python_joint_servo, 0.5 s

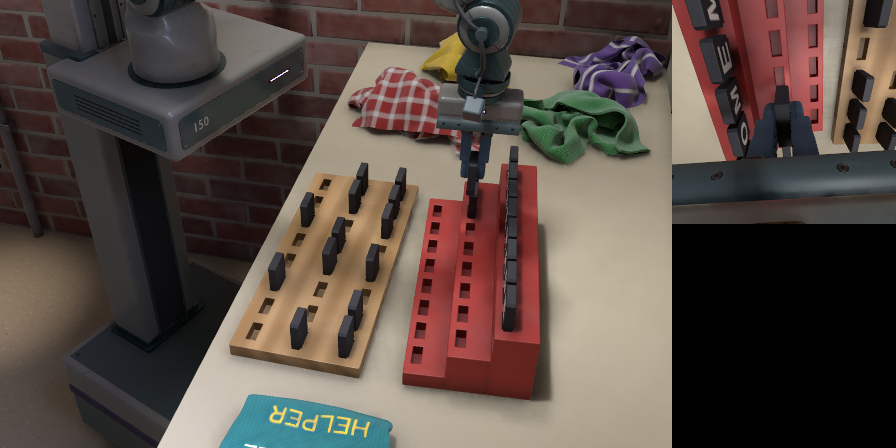R joints 5 42 13 95 -13 45 -100, 603 41 174, -1 -1 -100, -91 -42 2, 11. Torso joints 575. Base. Camera 1021 -840 821, -48 63 -61, 81 59 -3
arm.servo_j([0.089, 0.733, 0.235, 1.662, -0.230, 0.789, -1.751])
arm.gripper.move(0.011)
torso.move(0.575)
base.move(0.000, 0.000, 0.000)

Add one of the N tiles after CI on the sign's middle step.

arm.servo_j([0.082, 0.831, 0.221, 1.660, -0.255, 0.680, -1.742])
arm.gripper.move(0.000)
